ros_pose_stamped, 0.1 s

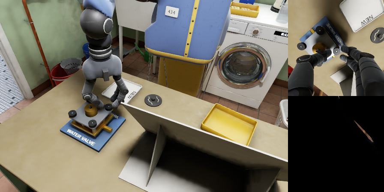R 688 -114 107, -1 -1 -100, -67 74 0, 26, tips 0 -25 176, 15 23 178, -15 23 178. Camera 1090 161 552, -71 -25 -66, -36 93 3
pose: {position: {x: 0.6884, y: -0.1139, z: 0.1069}, orientation: {x: 0.361, y: -0.932, z: 0.002, w: 0.006}}
gripper: {position: 0.0258}
thumb: {thumb_x: 0.0000, thumb_y: -0.0250, thumb_z: 0.1765}
index: {index_x: 0.0152, index_y: 0.0233, index_z: 0.1782}
middle: {middle_x: -0.0152, middle_y: 0.0233, middle_z: 0.1783}

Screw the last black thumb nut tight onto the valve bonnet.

pose: {position: {x: 0.6893, y: -0.1129, z: 0.1061}, orientation: {x: 0.553, y: -0.833, z: 0.002, w: 0.006}}
thumb: {thumb_x: 0.0000, thumb_y: -0.0251, thumb_z: 0.1765}
index: {index_x: 0.0152, index_y: 0.0226, index_z: 0.1781}
middle: {middle_x: -0.0152, middle_y: 0.0232, middle_z: 0.1783}
